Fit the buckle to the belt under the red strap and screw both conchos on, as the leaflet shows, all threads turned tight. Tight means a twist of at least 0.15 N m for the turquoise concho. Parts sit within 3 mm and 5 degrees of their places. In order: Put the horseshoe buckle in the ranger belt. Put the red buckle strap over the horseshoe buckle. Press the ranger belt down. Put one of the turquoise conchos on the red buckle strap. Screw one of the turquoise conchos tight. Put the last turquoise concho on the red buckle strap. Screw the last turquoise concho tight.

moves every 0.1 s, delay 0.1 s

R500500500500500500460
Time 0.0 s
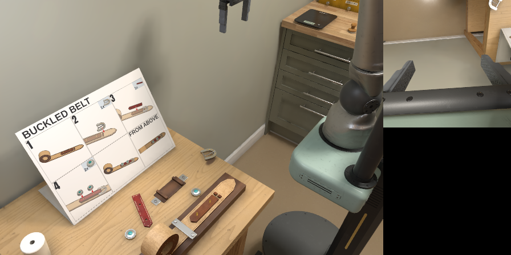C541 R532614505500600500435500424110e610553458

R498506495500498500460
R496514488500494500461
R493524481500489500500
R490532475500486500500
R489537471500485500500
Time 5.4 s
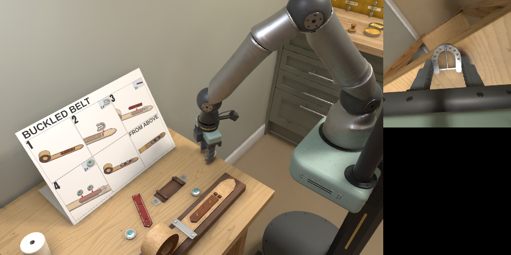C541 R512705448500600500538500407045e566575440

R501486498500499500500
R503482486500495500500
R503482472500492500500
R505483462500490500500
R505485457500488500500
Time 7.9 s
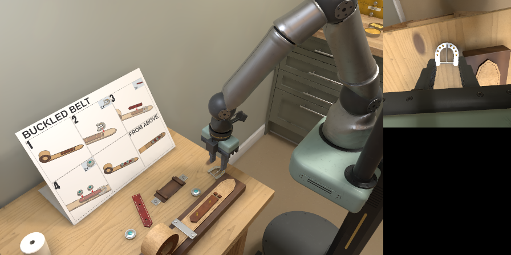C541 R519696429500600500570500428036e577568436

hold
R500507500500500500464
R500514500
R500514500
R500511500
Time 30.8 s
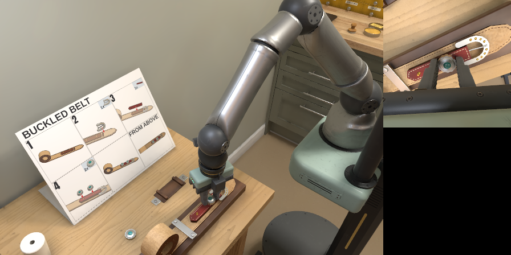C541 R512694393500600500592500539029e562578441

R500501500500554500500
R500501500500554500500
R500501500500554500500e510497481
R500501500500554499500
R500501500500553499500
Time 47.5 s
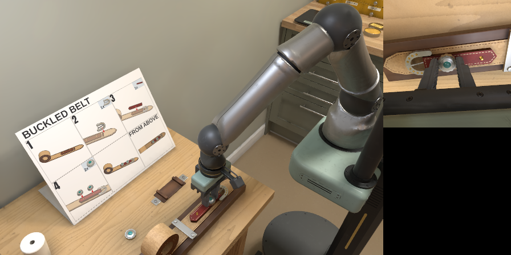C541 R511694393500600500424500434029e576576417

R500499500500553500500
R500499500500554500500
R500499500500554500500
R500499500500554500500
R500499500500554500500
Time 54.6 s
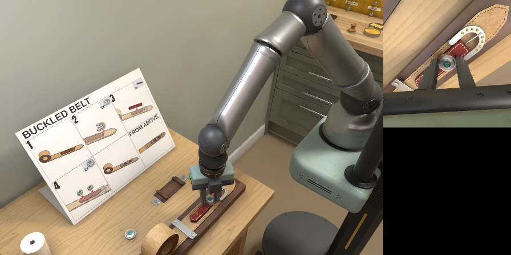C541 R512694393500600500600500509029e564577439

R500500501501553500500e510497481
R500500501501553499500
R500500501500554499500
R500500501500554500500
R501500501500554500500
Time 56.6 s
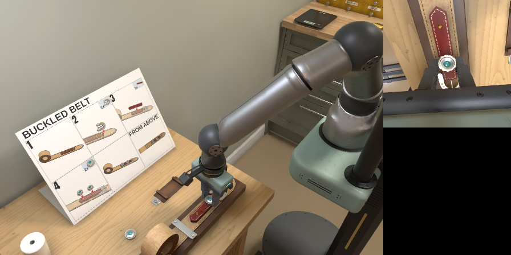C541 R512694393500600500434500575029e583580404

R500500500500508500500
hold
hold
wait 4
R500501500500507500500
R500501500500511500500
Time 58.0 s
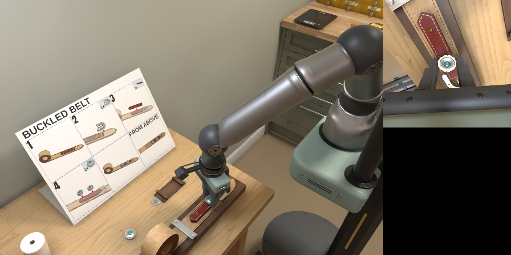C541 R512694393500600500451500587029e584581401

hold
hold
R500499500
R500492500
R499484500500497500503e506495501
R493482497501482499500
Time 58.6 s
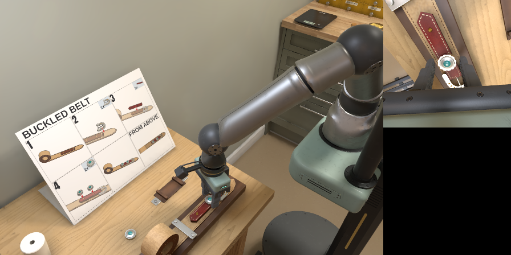C541 R512692393500600500452500588040e584580402

R485486494501466498500
R477492493502456498500
R473496491502450499500
R472500489502448499500
R471502489502448500500
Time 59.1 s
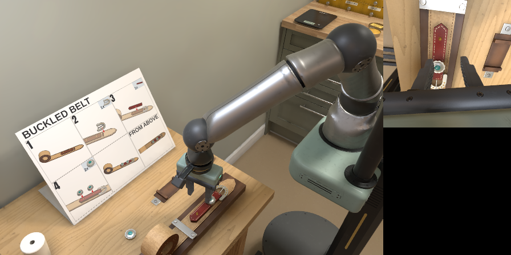C541 R502686389501600503408500539043e578582405

R471503489502449500500
R472504489502449500500
R471505489501448501500
R471505490501448502500
R472505490501449502500
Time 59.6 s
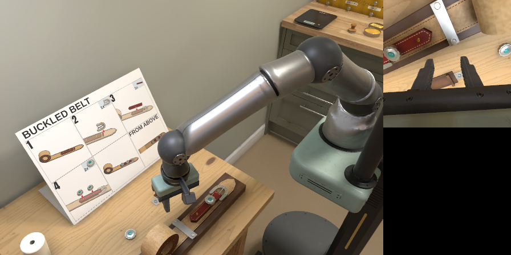C541 R486688383496600506418500443043e565591408

R472506489501449502500
R471507489500448503500e481519508
R472507490500448503500
R473508489500448502500
R473509490499449502500
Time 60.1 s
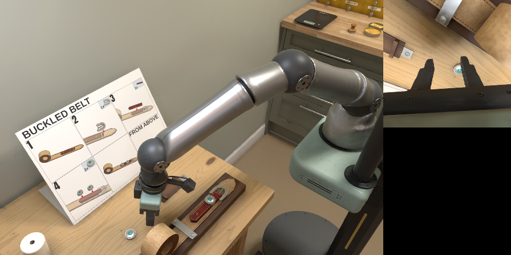C541 R470691377488599500504500400043e554602414

R475509491499454502500
R479508493499460502500
R485508494498470501500
R491507497499480501500
R496503499500490501500
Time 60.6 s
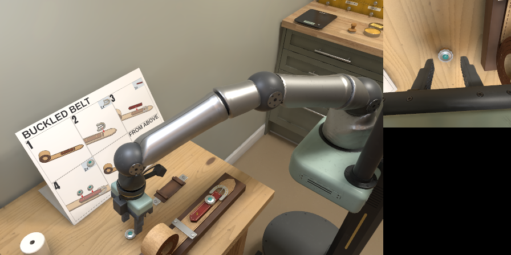C541 R458696372491599489575499434043e543620419

hold
R500500500
R500501500500500500500
hold
hold
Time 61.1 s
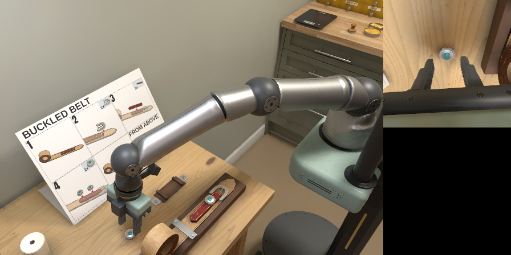C541 R457697372491599488581500441043e542622419

R499504499500503500500
R499508499500505500500
R500512499500504500500
R500513500
R500512500
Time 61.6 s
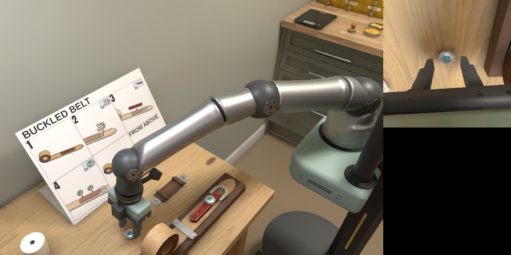C541 R457701372490599488578500437043e542624419

R500510500
R500507500
R500504500
hold
R500500500500500500460
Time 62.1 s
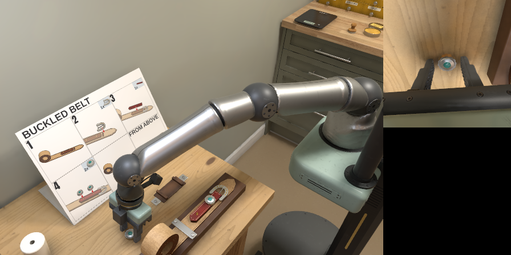C541 R457705372490599488578500437043e541626418

R500500500500500500460
R500500500500500500460
hold
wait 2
R500493500
R501485500500497500500
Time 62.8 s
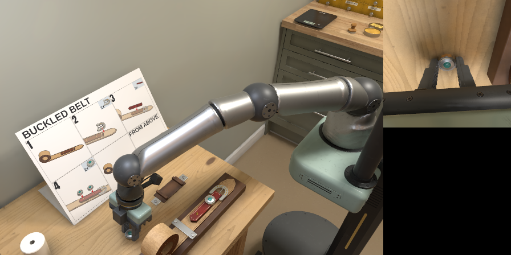C541 R457704372490599488578500437029e541626418

R506479501500483500500
R511477503500467500500
R517476505500456500500
R523477505500452500500
R527478505500450499500
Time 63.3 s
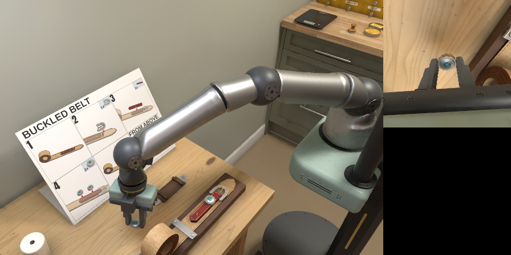C541 R463693373497599485599501487029e542617423

R529479506500450499500
R529482506500450500500
R530484506500450500500
R531486507500450499500
R531489508500450499500
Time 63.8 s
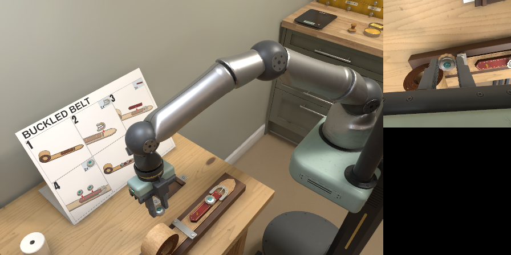C541 R479682377511599490567500575029e545604431

R533492507500450500500
R533496506500450500500
R532503506500450500500
R529511506501451500500
R521518505501455500500
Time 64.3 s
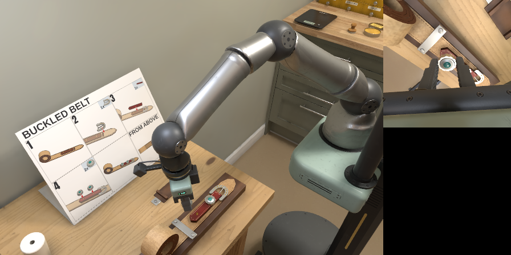C541 R497681381514599504476500597029e550594438

R513521503500461499500
R506518501500471499500
R502513500500481500500e494508503
R501507500500490500500e495506505
hold
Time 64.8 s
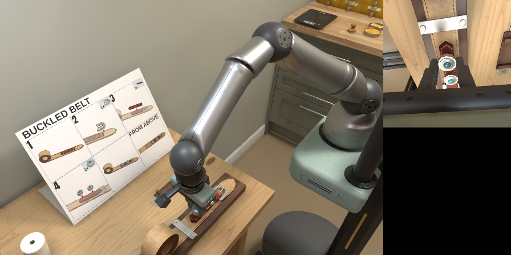C541 R502690382510599512426500568029e548596440

R500500500
hold
hold
R500503500
R500506500
R500506500
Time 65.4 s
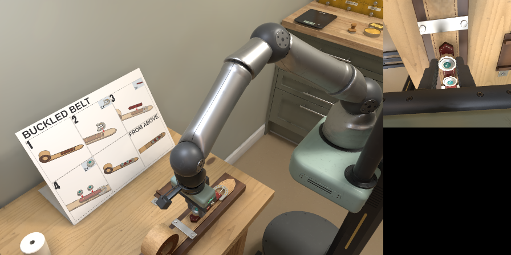C541 R502691382510599512426500567029e547596440

R500505500
R500504500
R500503500
hold
hold
R500501500500508500500
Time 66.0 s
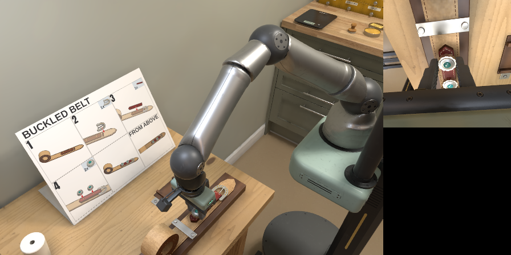C541 R502693382510599512426500567029e546598440

R500501500500518500500
R500501500500533500500
R500501500500547500500
R500501500500553500500
R500501500500554500500
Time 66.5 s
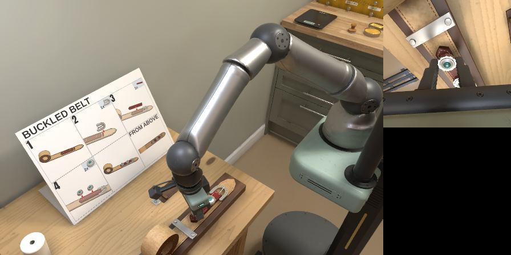C541 R502693382515599505466500594029e547596440

R500501500500554500500
R500501500500553500500
R500501500501553500500
R500501500501554500500
R500501500501554500500e517483488
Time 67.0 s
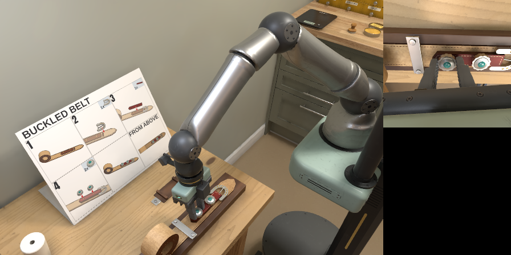C541 R502693382512599490564500577029e552589441

R500501500501554500500
R500501500501554500500
R500501500500553499500
R500501500500553499500
R500501500500554500500
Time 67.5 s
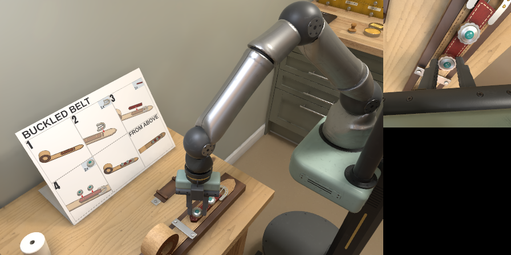C541 R502693382497599484598500482029e562580433

R500501500500554500500
R500501500500553499500
R500501500500553499500e519502465
R500501500500554499500
R500501500500554499500
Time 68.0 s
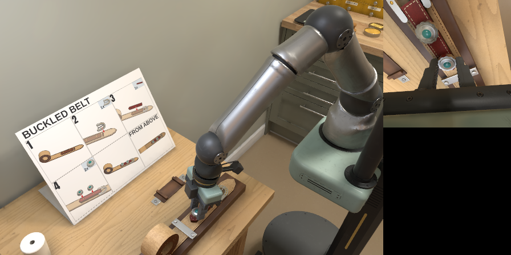C541 R502693382485599495534500406029e573578417

R500501500500554500500
R500501500500554500500
R501501500500554500500
R501501500500554500500
R501501500500553500500
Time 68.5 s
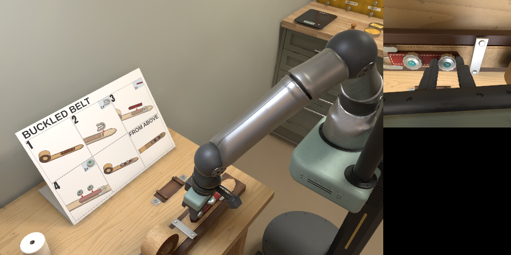C541 R502693382488599510435500424029e580584400

R501501500500553500500
R501501500500554500500
R500501500500554500500e497519486
R500501500500554500500
R500501500500553500500
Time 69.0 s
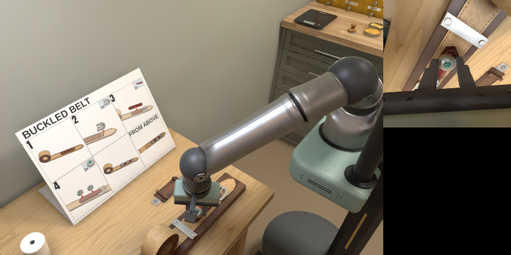C541 R502693382503599515402500518029e579594391

R500501500500549500500
R500501500501530500500
R500501500501510500500
hold
R500501500500500500500
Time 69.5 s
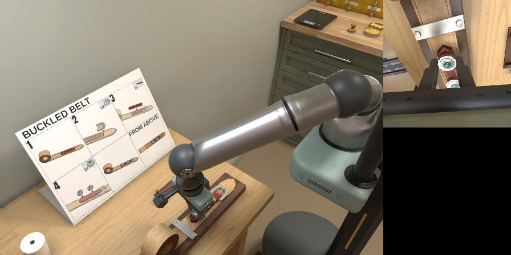C541 R502693382512599510436500577029e577599389

R500501500500500500510
hold
hold
hold
R500500500500496500500
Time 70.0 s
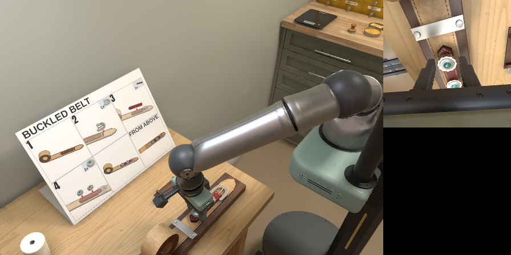C541 R502694382512599510436500577039e577599389

R500500500499477501500
R500500500498456502500
R500500500498447501500e507485507
R499500500498446500500
R500500500497446500500
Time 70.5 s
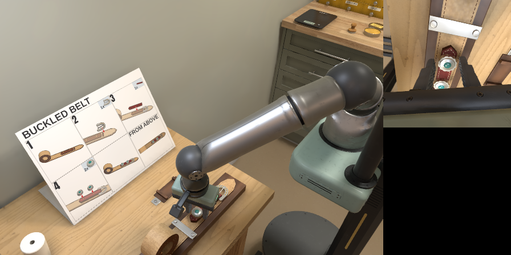C541 R502694382504599512405500530039e579595391

R500499501497446500500
R500500500498447499500
R500501499498447498500
R500500500498446498500e492489521
R500499501498446498500
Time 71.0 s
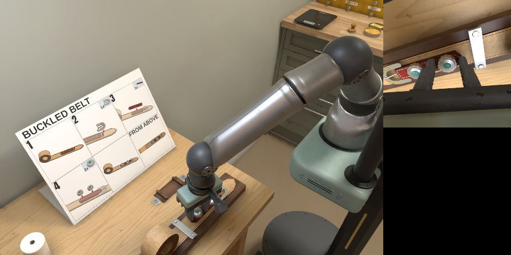C541 R502694382495600506426501433039e577586402

R500500500499446498500
R499500500499446497500
R500501500500447497500
R500500500501447498500
R500500500501446498500e489501513
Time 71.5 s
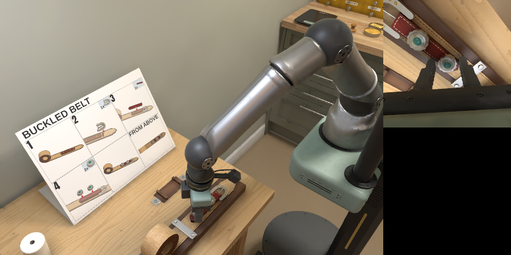C541 R502694382497600499521500402039e570582414

R500500500501446498500
R500500500501446498500
R500500500501446499500
R500501500500446500500
R500500500500447500500
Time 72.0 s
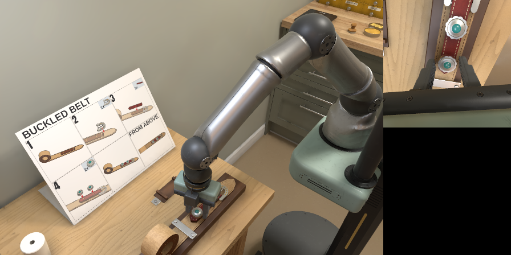C541 R502694382500600500595500470039e564583422

R500500501500447500500
R500500500500447500500
R500500500500446500500e493503513
R500500500499446500500
R500500500500446500500
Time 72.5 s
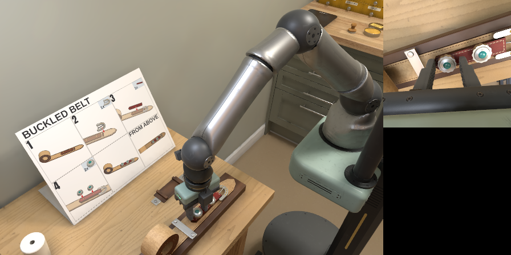C541 R502694382500600501574500567039e559584430

R500500500500446500500
R500501499500447500500
R500500500500447500500
R500500500500446500500e492506513
R500500500500450500461
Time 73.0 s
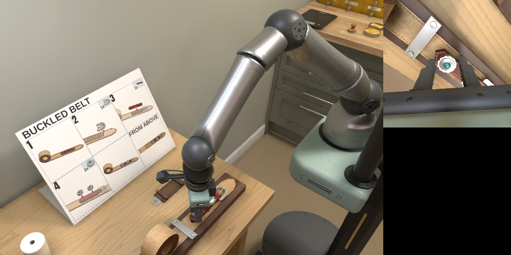C541 R502694382500600500479500598039e554588439

R500500500500470500500
R500500500500490500500
hold
R500501500500504499500
R500501500500524500500
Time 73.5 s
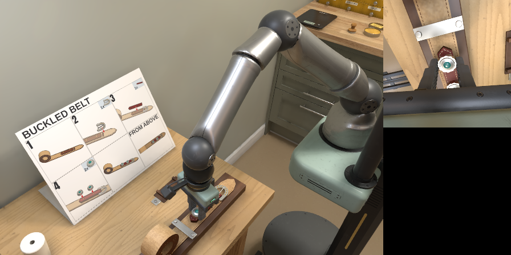C541 R502694382499600500435499576029e552589442

R500501500500544500500
R500501500500552500500
R500501500500554500500
R500501500500554500500
R500501500500554500500e511493483
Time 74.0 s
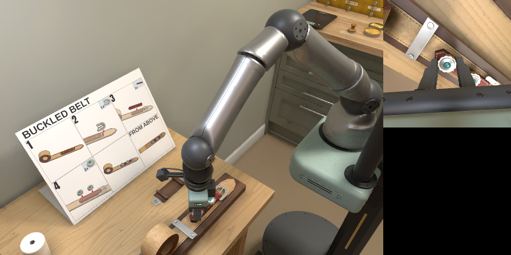C541 R502694382500600500507500600029e555587437

R500501500500554500500
R500501500500554500500
R500500500500554500500
R500500500501554500500
R500500500501553500500
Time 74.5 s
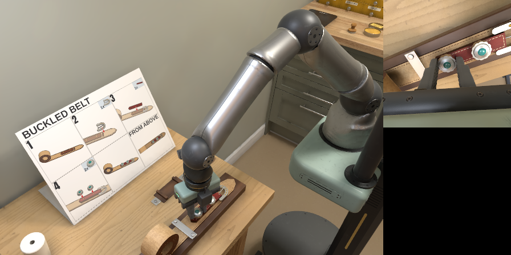C541 R502694382500600500590500543029e561584428

R500500500500553500500
R500500500500554500500e510499483
R500500500500554500500
R500500500500554500500
R500500500500554500500
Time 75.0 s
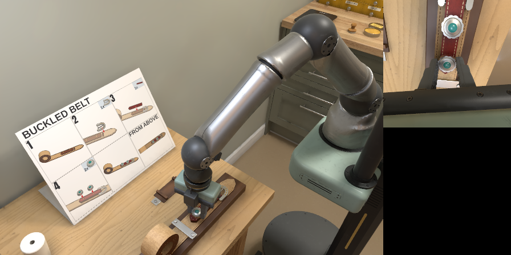C541 R502694382500600500583500444029e566583420

R500500500500554500500
R500500500500553500500
R500500500500553500500e509503482
R500500500500554500500
R500500500500554500500
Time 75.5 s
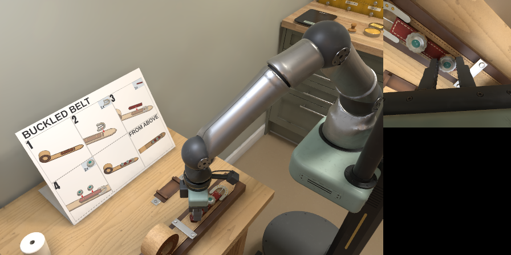C541 R502694382500600500493500400029e571584411

R500500500500554500500
R500500500500554500500
R500500500500553500500
R500500500501553500500
R500500500501554499500e509509481
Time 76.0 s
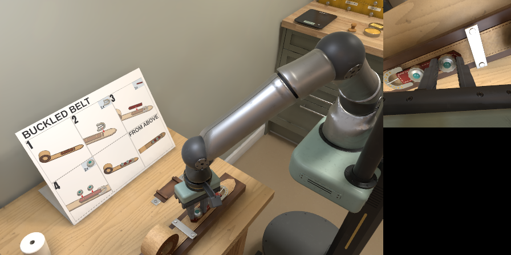C541 R502694382500600499410499456029e575586403

R500500500500554500500
R500500500500554500500
R500500500500554500500
R500500500500550500500
R500500500500530500500
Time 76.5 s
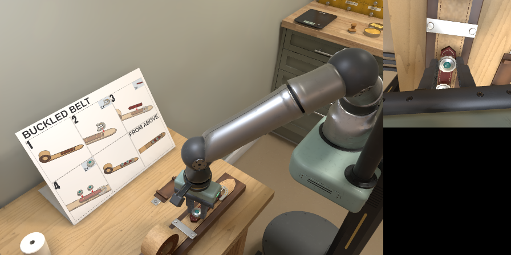C541 R502694382500600500418500557029e580590394

R500500500500510500500
hold
hold
R500500500500499500510
hold
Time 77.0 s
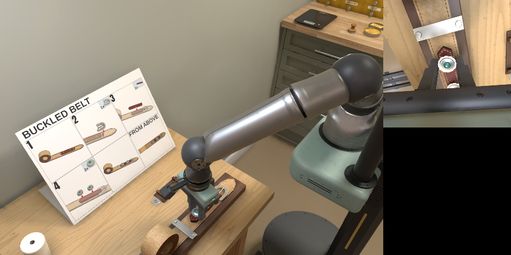C541 R502694382500600500436500577029e581592392

hold
hold
R500500500500497500500
R500500500500477500500e499498504
R500500500500456500500
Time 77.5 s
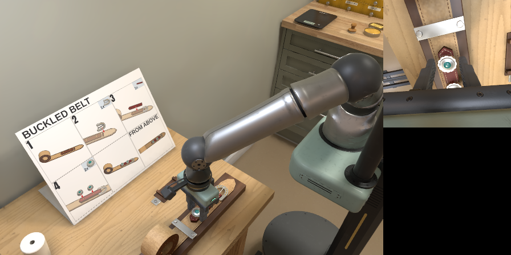C541 R502694382500600500430500571039e581592392

R500500500500448500500
R500500501500446500500
R500500500500446500500
R500500500500446500500
R500500500500446500500
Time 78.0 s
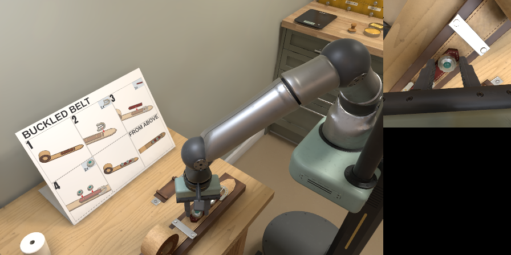C541 R502694382500600500402500478039e577587400

R501500500500446500500e493495513
R500499500500447500500
R500500500500447500500
R500500500500446500500
R500500500500446499500
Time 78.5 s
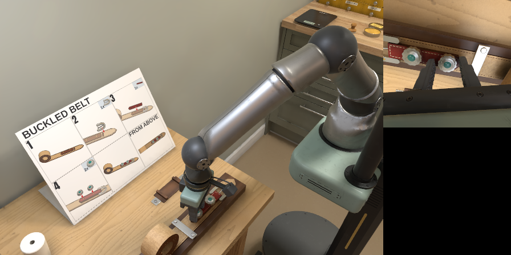C541 R502694382500600500470500405039e572584408

R500500500500447499500
R500500500500446500500e493498513
R500500500500446500500
R500500500500447500500
R500500500500447500500
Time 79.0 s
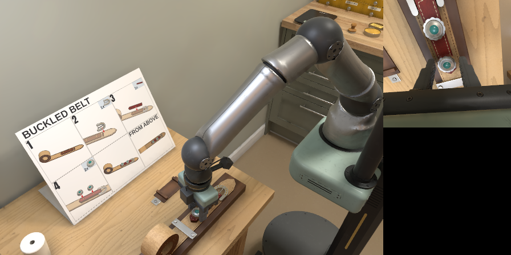C541 R502694382500600500568500426039e567583417

R500500500500446500500
R500500500500446500500
R500500500500446500500e492501513
R500500500500447500500
R500501500500447500500
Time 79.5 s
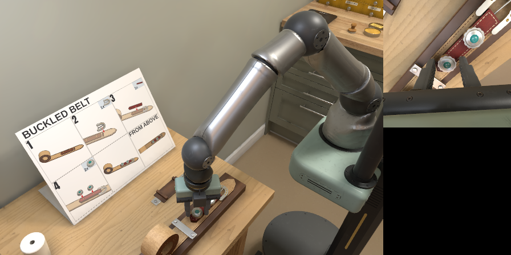C541 R502694382500600500598500522039e562583425

R500500501500446500500
R500500500500446500500
R500500500500446500500
R500500500500447499500e492505513
R500500500500447499500
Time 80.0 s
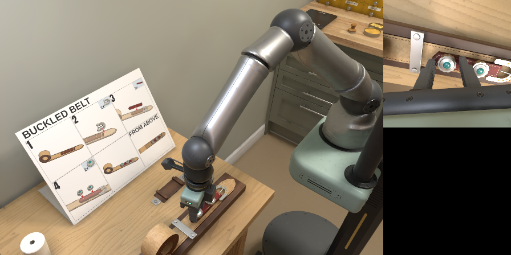C541 R502694382500600500530500595039e557585434

R500500499500446500500
R500500500500446500500
R500500500500450500500
R499500500499470500500
R500501500499490500500
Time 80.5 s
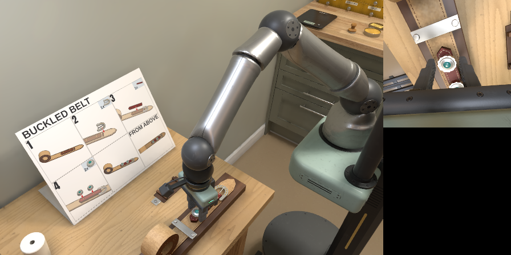C541 R502694382500600500438500579039e552589442

hold
R500500500500500500461
hold
hold
hold
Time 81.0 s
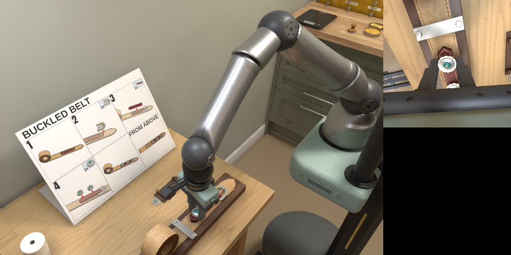C541 R502694382500600500435500576029e552590443

R500500500500505500500
R500500500500524500500
R500500500500544500500
R500500500500552500500
R500500500500553500500e511492482
